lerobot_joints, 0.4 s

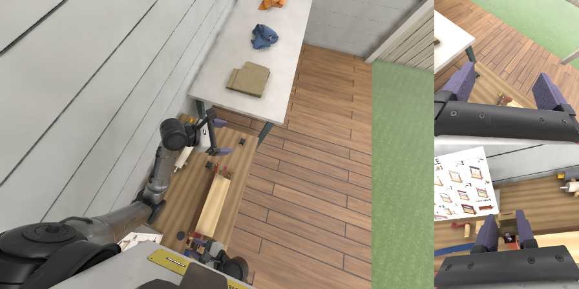R joints -47 11 -32 123 55 -55 90, 40 47 295, -1 92 -39, 100 1 0, 31. L joints 7 4 -9 133 47 -87 152, 424 71 511, 44 -76 -47, -86 -50 0, 94. Torso joints 619. Base. Camera 212 19 1002, 34 13 -93, 35 -94 0
{"right_j1.pos": -46.8, "right_j2.pos": 11.4, "right_j3.pos": -31.7, "right_j4.pos": 122.5, "right_j5.pos": 54.8, "right_j6.pos": -54.9, "right_j7.pos": 90.2, "right_grip.pos": 33, "left_j1.pos": 6.9, "left_j2.pos": 4.5, "left_j3.pos": -8.8, "left_j4.pos": 132.7, "left_j5.pos": 47.3, "left_j6.pos": -86.6, "left_j7.pos": 151.8, "left_grip.pos": 100, "t1.pos": 618.6, "forward.pos": 0.0, "left.pos": 0.0, "turn_left.pos": 0.0}

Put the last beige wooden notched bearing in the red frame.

{"right_j1.pos": -43.5, "right_j2.pos": 11.4, "right_j3.pos": -31.7, "right_j4.pos": 113.4, "right_j5.pos": 60.7, "right_j6.pos": -51.3, "right_j7.pos": 83.5, "right_grip.pos": 24, "left_j1.pos": 6.9, "left_j2.pos": 4.5, "left_j3.pos": -8.8, "left_j4.pos": 132.7, "left_j5.pos": 47.3, "left_j6.pos": -86.6, "left_j7.pos": 151.8, "left_grip.pos": 100, "t1.pos": 618.6, "forward.pos": 0.0, "left.pos": 0.0, "turn_left.pos": 0.0}
